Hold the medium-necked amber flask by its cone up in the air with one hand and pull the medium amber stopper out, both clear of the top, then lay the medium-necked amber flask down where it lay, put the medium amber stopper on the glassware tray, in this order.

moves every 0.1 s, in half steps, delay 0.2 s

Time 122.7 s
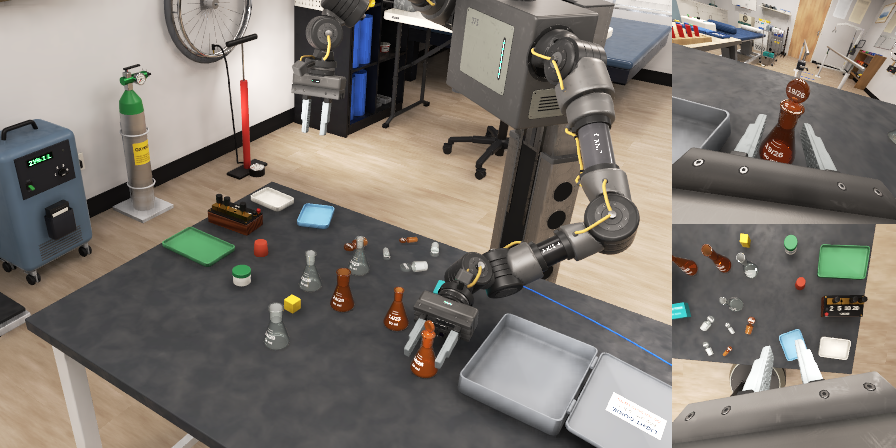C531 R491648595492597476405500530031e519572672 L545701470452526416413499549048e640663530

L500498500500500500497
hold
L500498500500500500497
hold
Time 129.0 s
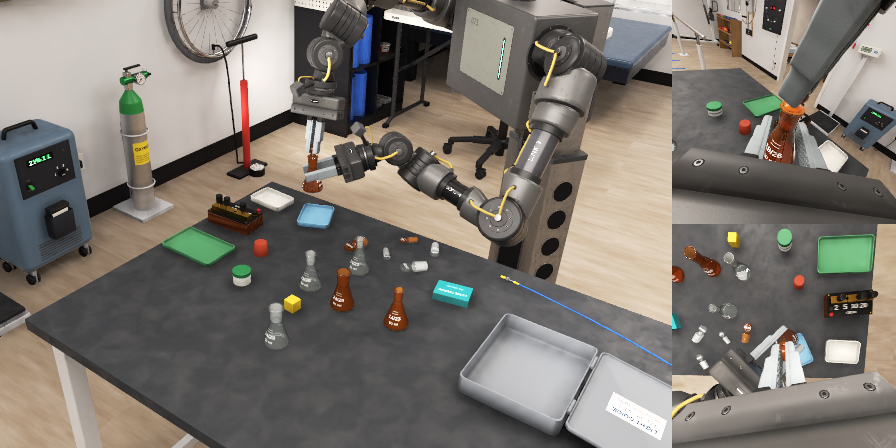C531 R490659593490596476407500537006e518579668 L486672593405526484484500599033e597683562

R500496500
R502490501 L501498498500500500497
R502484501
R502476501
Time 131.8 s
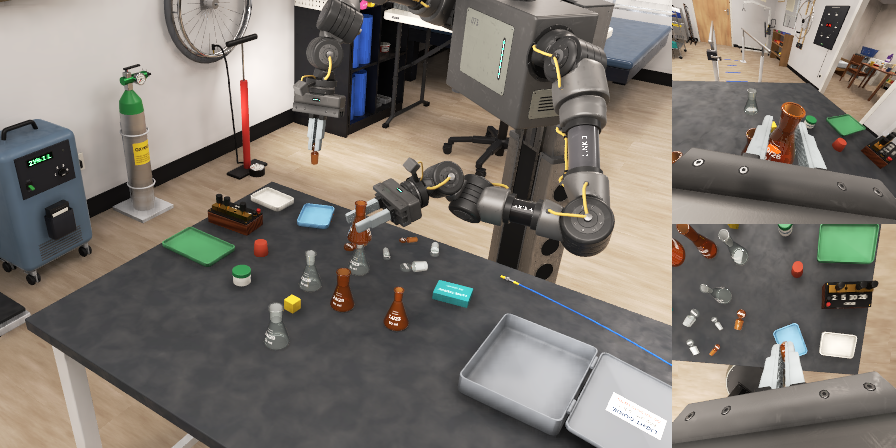C531 R491663602492597475405500530005e510579679 L516670529416526452451500587032e634663529

R502540514 L553500387500476500500
R500540513500496500500 L555502388500476500500
R502540511 L554504390500474500500
R502540511500496500500 L555510388498474499500
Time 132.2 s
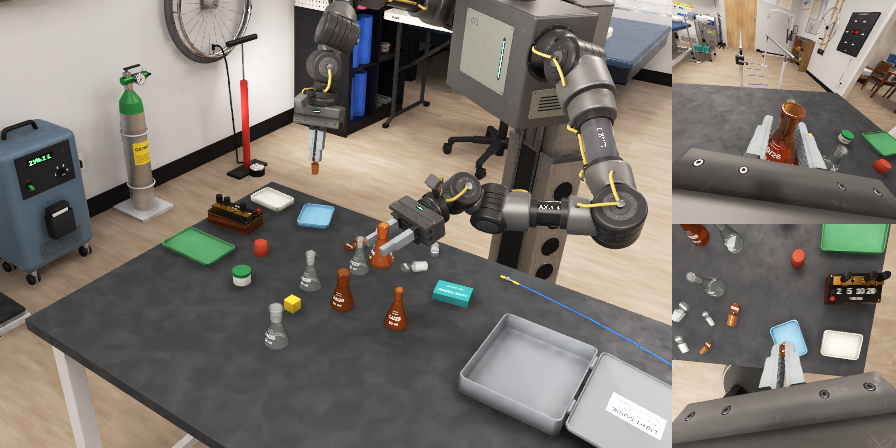C531 R492672605493597475404500529005e508584681 L527670504425526439437500577032e643653523

R502540511 L554518390500470500500
R500542510500498500500 L554530393500468500500e508490496
R500540507500498500500 L550550405500466500500
R500536507500496500500 L543570417500466500500
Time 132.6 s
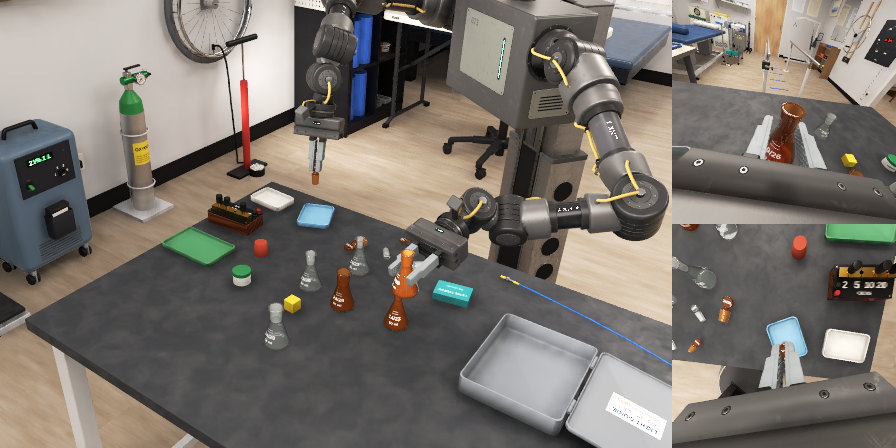C531 R492679607493597475404500527005e506589682 L536673485436526427425500566032e647649521

R501532506 L530594445500474500500
R501526506500498500500 L517598471500486500500
R502522504 L507588490
R500518503500498500500 L504566498
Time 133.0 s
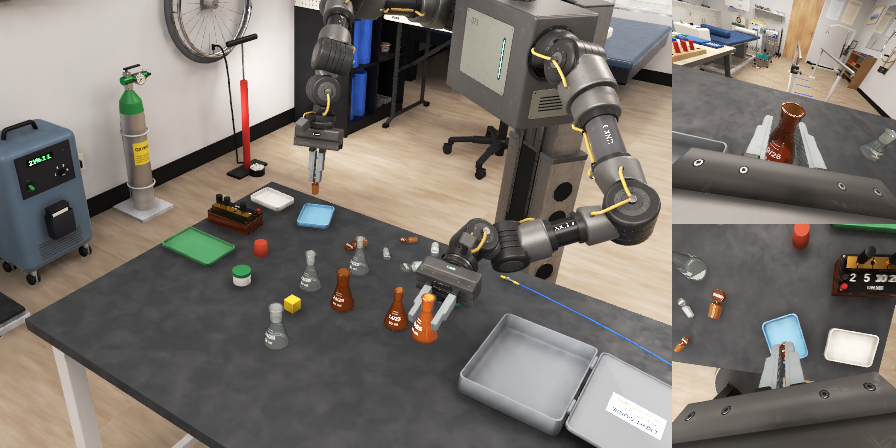C531 R492687608494597475403500525005e505593682 L544690470452526416413500550032e642657526

R502514501 L500542503500498500500
R502512501 L500526503
L499510502
hold
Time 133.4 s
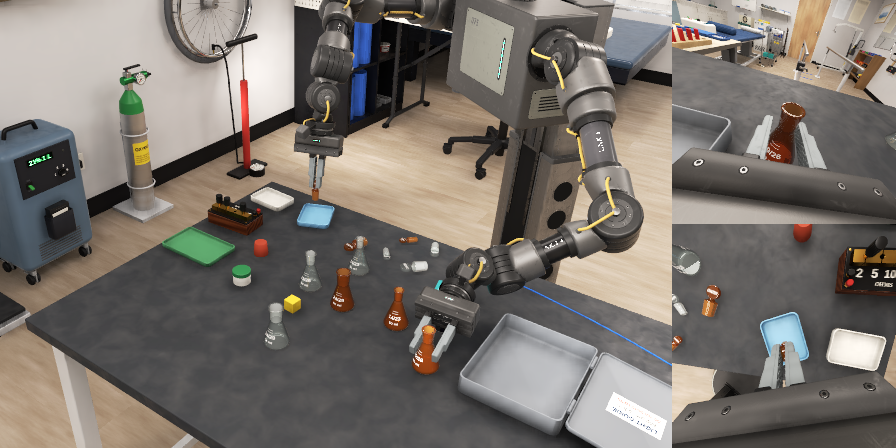C531 R492689608494597475403500524005e505595682 L545699470453526416413500549032e640662529

R500500500
hold
hold
L500500500500500500534
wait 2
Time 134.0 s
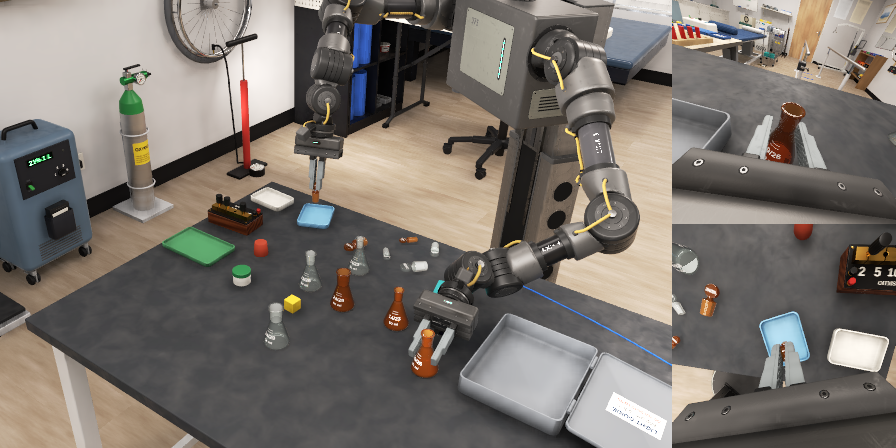C531 R492690609494597475403500524005e505596681 L545700470453526416413500549032e640663529

hold
hold
hold
R500506500 L504496508
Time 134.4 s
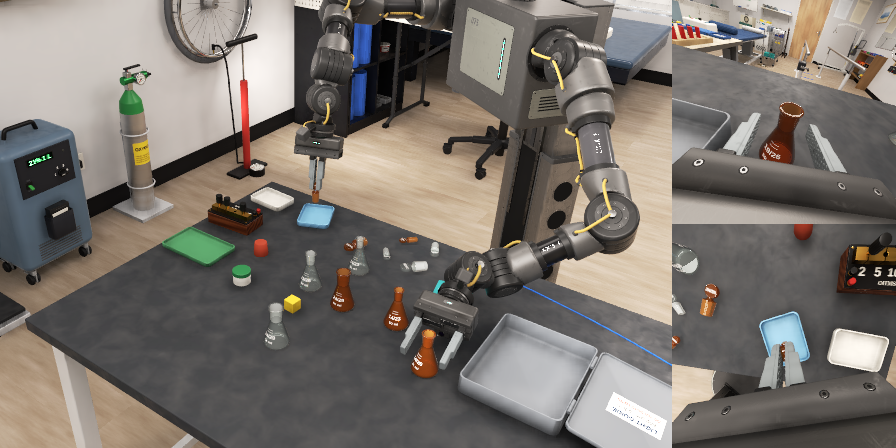C531 R492690608494597475403500524005e505596681 L545700470453526416413500549066e640663529

R501522498 L511492521
R505536496 L521480539
R505544496 L530464553
R504540498 L534444558
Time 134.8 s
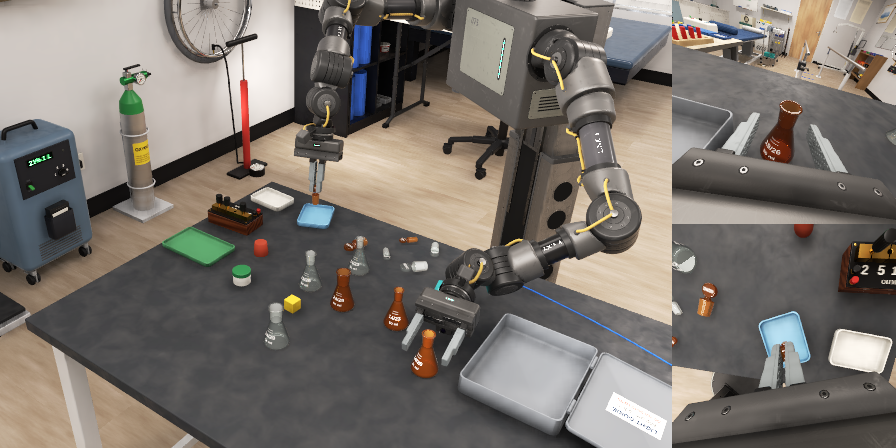C531 R492695608494597475403500524005e505598681 L547698475453526416413500549066e642662529

R503534500 L532426554
R502522501 L524424541
R500514500 L515434527
R500508500 L508456513
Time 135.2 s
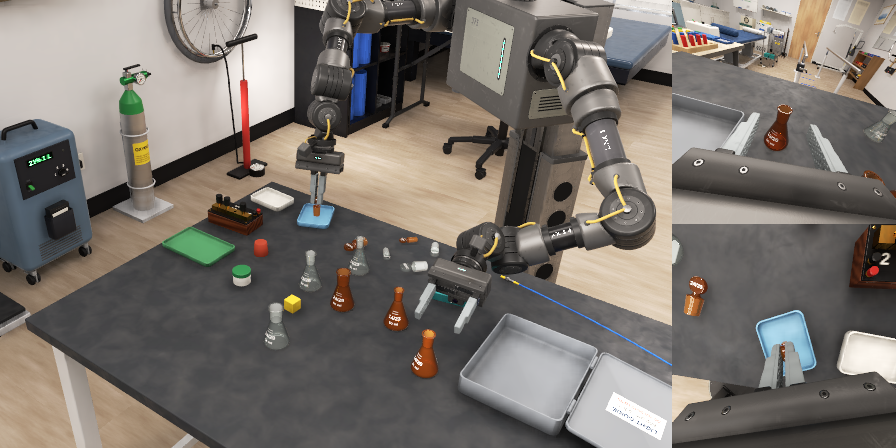C531 R493701608494597475403500524005e505604679 L553686484453526416413500549066e647657527

R500504500500498500500 L502478504
hold
hold
hold
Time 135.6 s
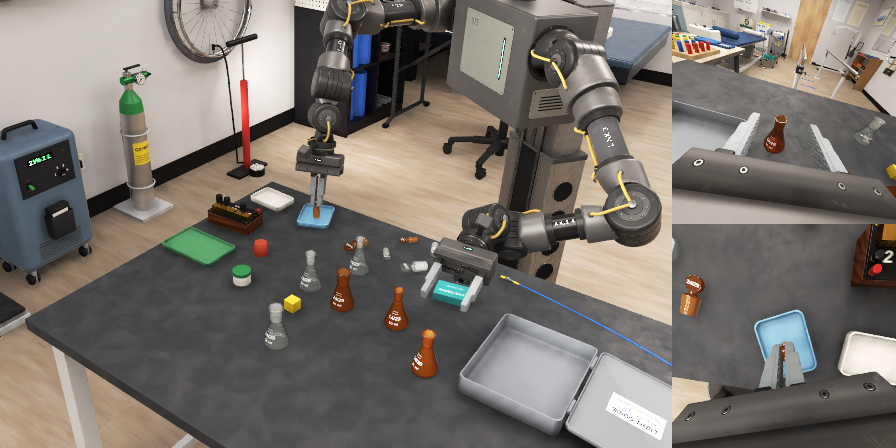C531 R493701608494597475403500523005e505604679 L554681486453526416413500549066e647656526

R500500500
hold
hold
hold
R500500500500500500526
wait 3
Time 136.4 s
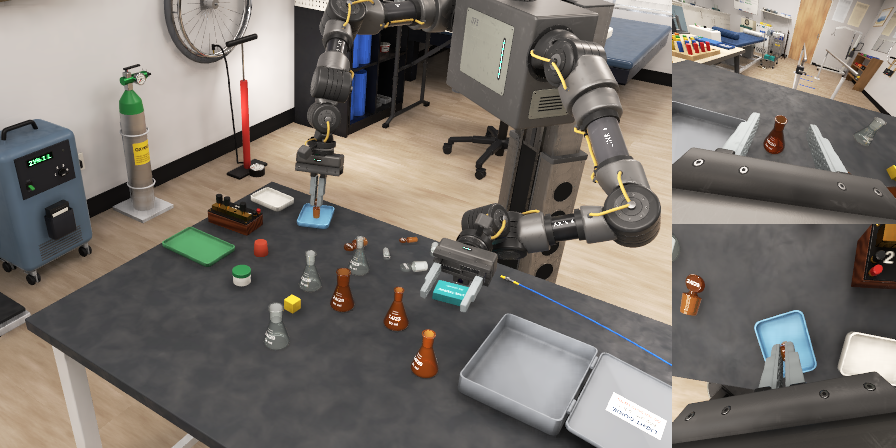C531 R493701608494597475403500523006e505604679 L553681486453526416413500549066e647656526

hold
hold
hold
R500490503
R501476506
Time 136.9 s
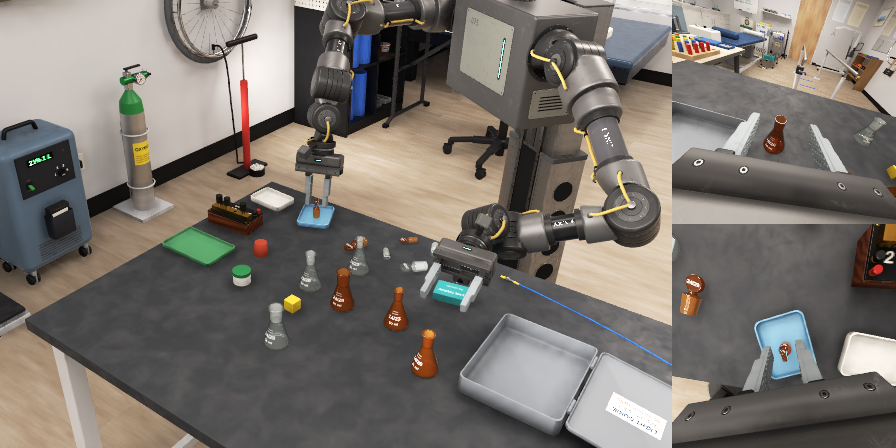C531 R493701608494597475403500523031e505604679 L553681486453526416413500549066e647656526

R501454508
R503434510
R502420511
R503414510
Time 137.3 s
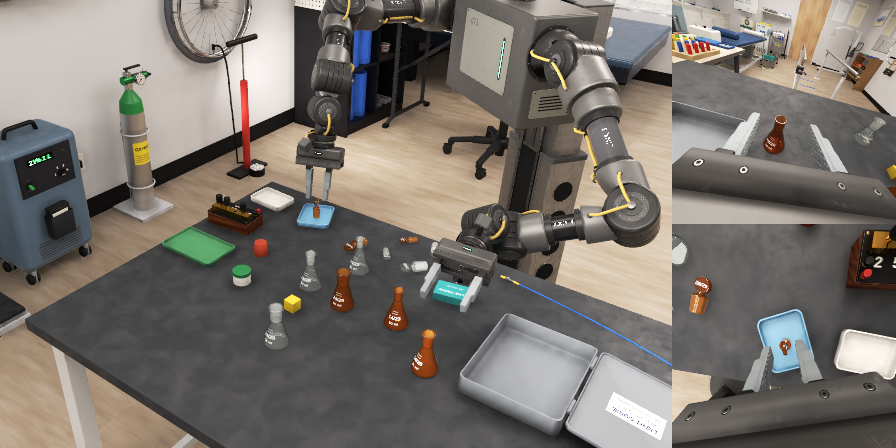C531 R493693609494597475403500523031e504598682 L553681486453526416413500549066e647656526

R503424510
R502442507
R501466506
hold
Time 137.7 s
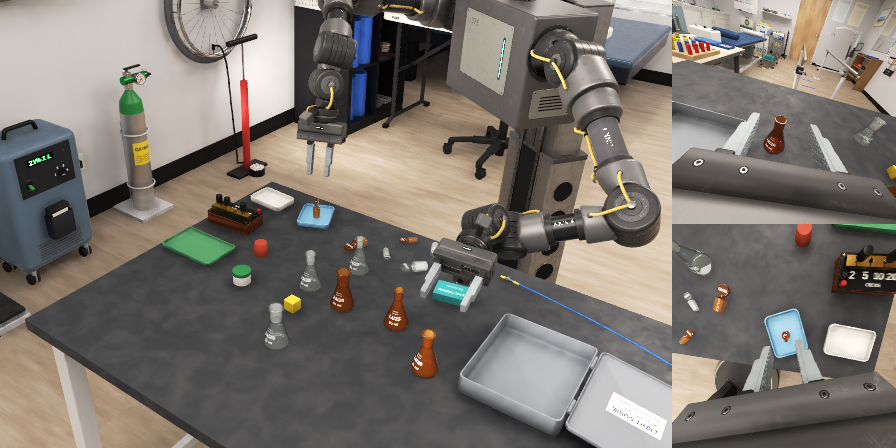C531 R493679611494597475403500523031e504588685 L553681486453526416413500549066e647656526

hold
hold
hold
R500500500
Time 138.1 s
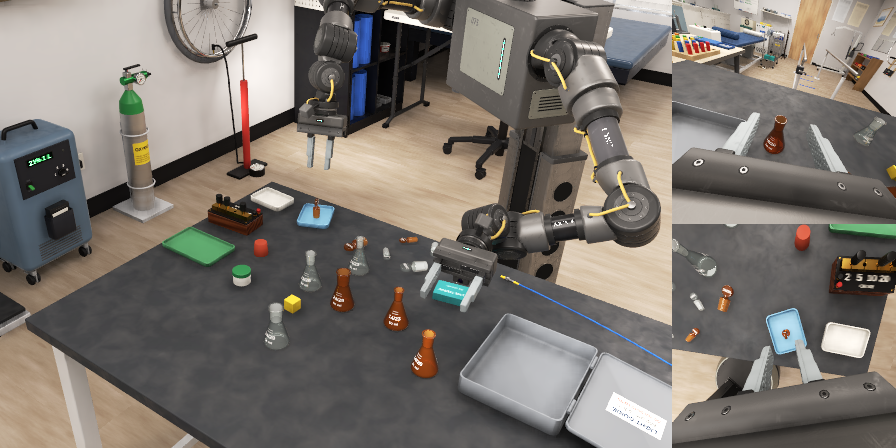C531 R494677611494597475403500523031e504586686 L553681486453526416413500549066e647656526

hold
hold
hold
hold
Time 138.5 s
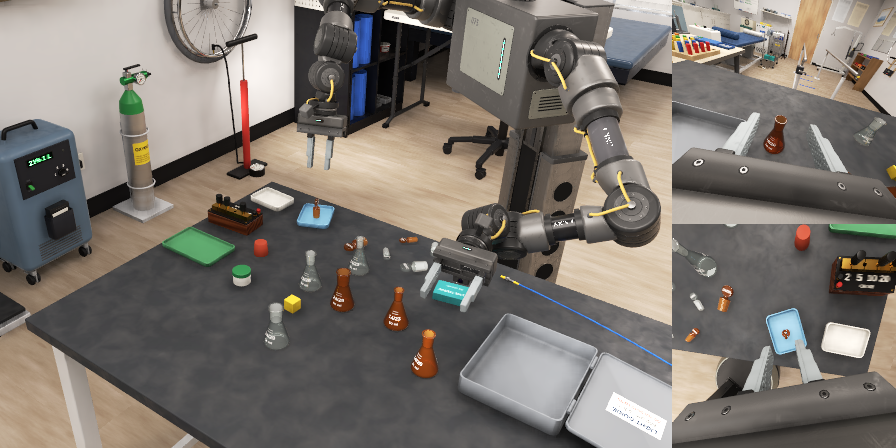C531 R494677611494597475403500523031e504587686 L553681486453526416413500549066e647656526

hold
hold
hold
hold
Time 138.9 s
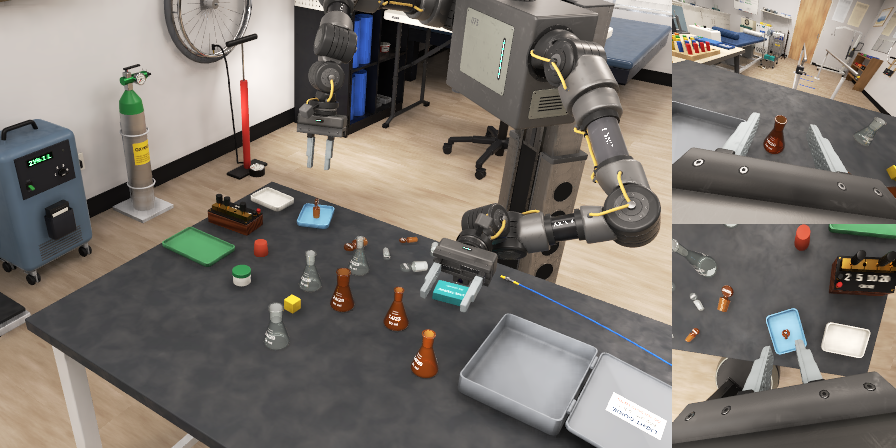C531 R494677611494597475403500523031e504587686 L553681486453526416413500549066e647656526

done
